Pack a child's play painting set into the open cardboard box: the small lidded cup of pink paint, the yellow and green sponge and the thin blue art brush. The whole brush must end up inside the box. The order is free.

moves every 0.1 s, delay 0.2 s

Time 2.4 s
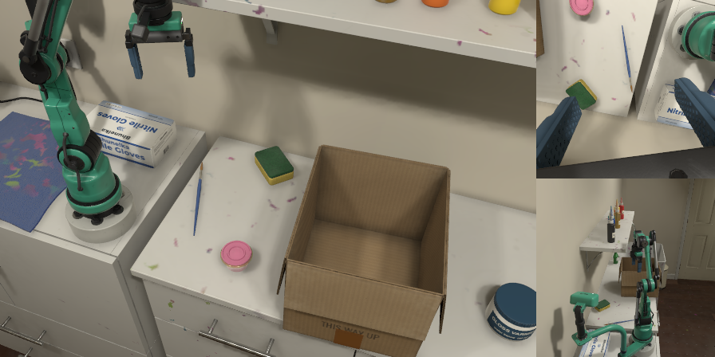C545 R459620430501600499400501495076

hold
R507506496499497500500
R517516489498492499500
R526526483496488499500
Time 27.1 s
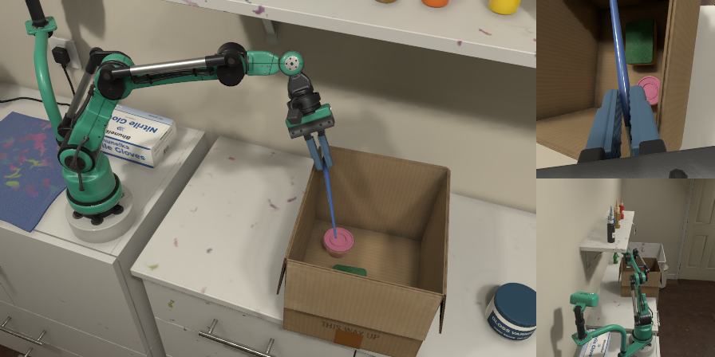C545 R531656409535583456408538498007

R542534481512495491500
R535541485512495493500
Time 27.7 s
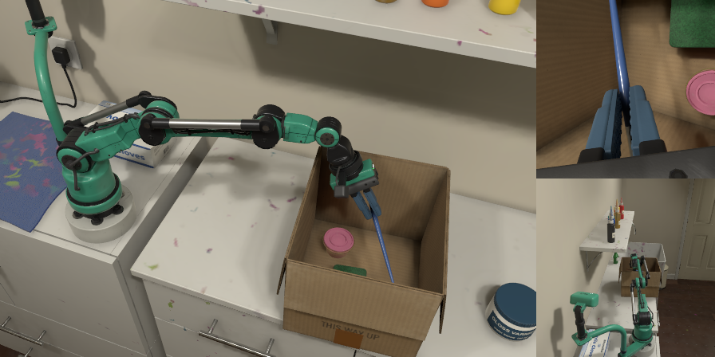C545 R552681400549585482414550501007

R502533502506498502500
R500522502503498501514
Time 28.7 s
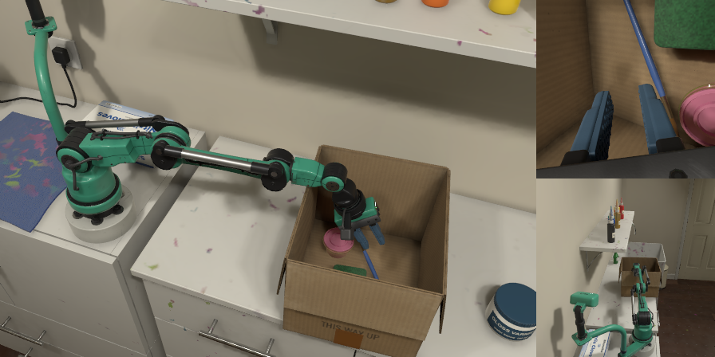C545 R553697401548587491413548502021

R497468496490485499540
R494456494484478499540
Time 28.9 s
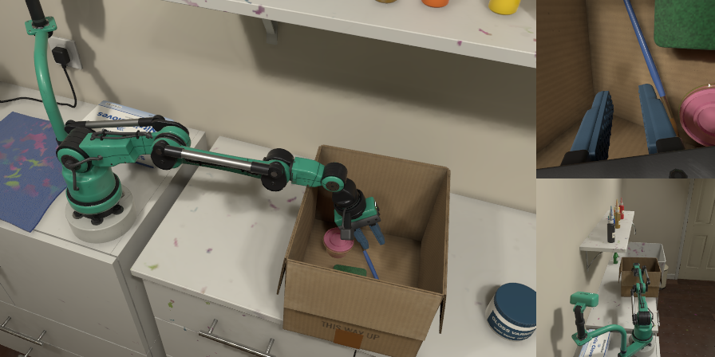C545 R553695400548587491413548498021

R492450493480474499540
R491447493478472499540
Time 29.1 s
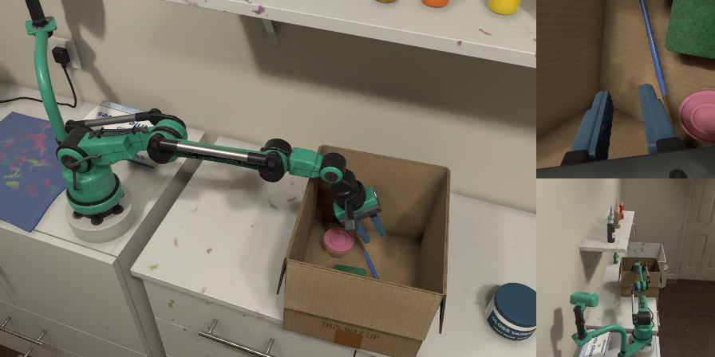C545 R552686399551586489415548479023

R491447494478472499531
R489449496478472499500
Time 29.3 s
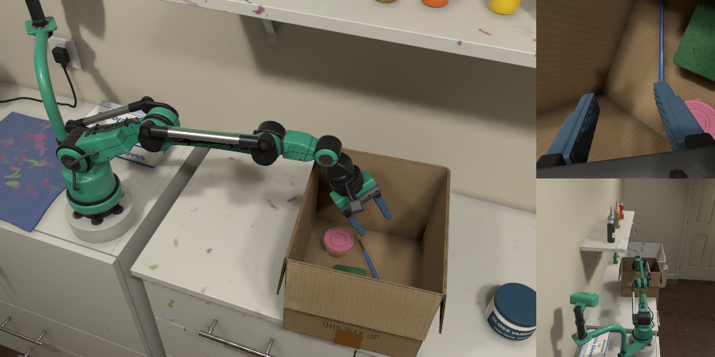C545 R550674398554583486422543455063

R487450497478472499500
R487457498481476499500
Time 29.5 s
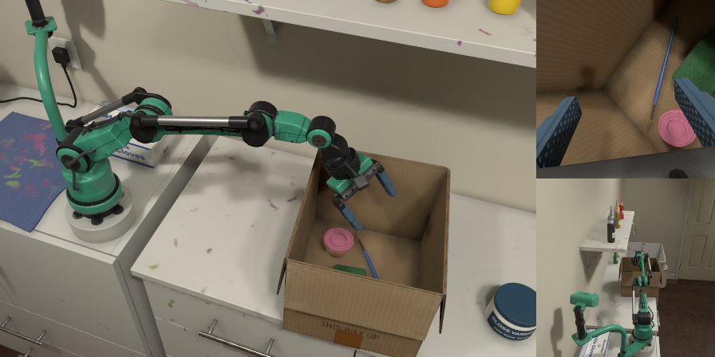C545 R548663397557581484434534434076

R489466499484481500500
R493481499491489500500
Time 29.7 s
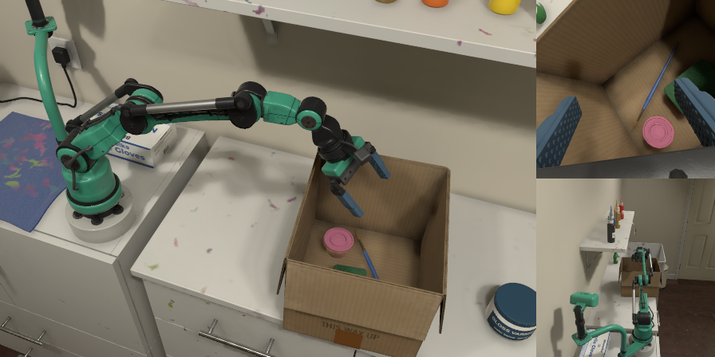C545 R545654396560578484447524419076

hold
R500499500
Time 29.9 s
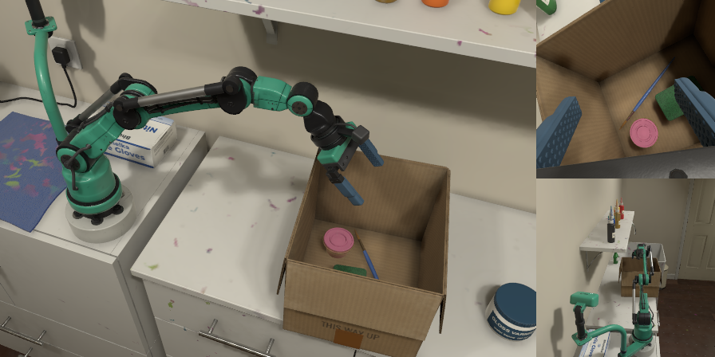C545 R543649396562577483455517412076

hold
hold
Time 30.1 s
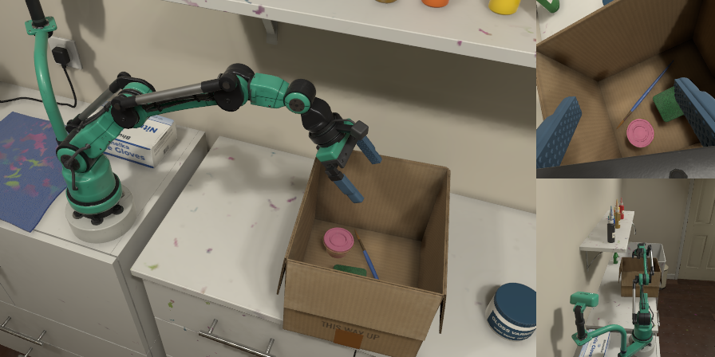C545 R543649396562577483455517412076

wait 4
R500500500499500500500
hold
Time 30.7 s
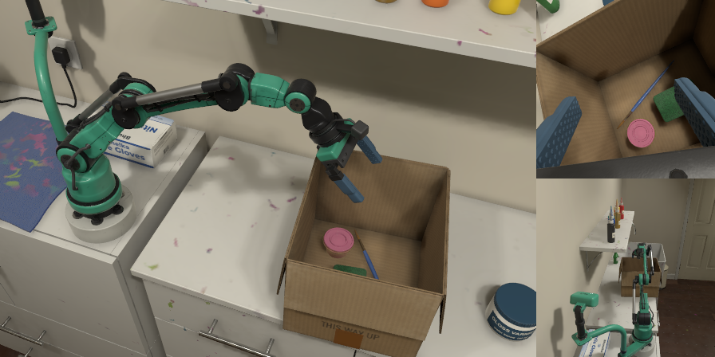C545 R543649396562577483455517412076

hold
hold
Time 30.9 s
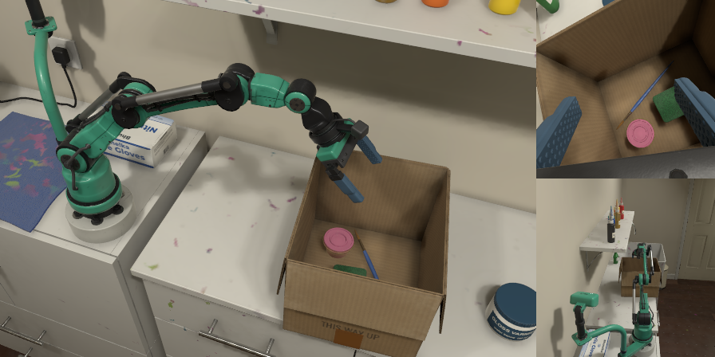C545 R543649396562577483455516412076

hold
hold
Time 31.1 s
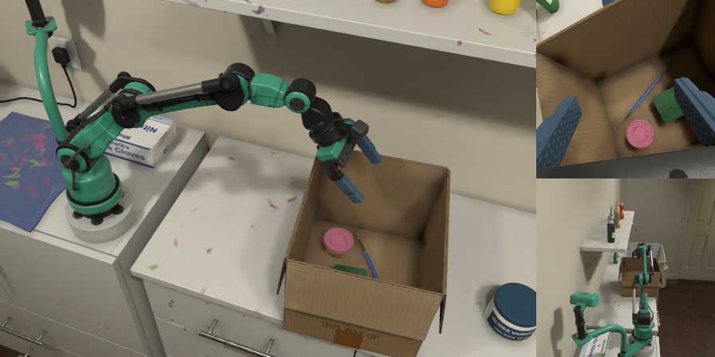C545 R543649396562577483455516412076

hold
hold
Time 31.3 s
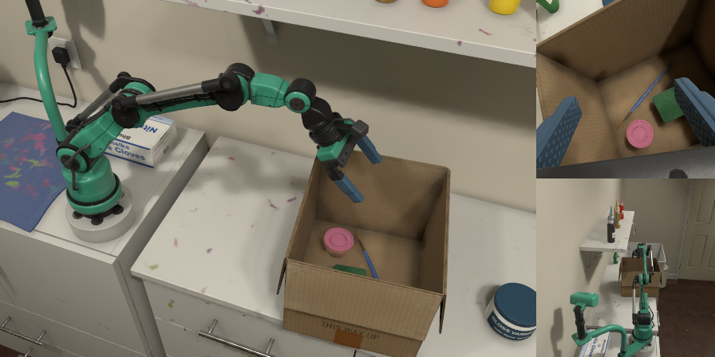C545 R543649396562577483455516412076

hold
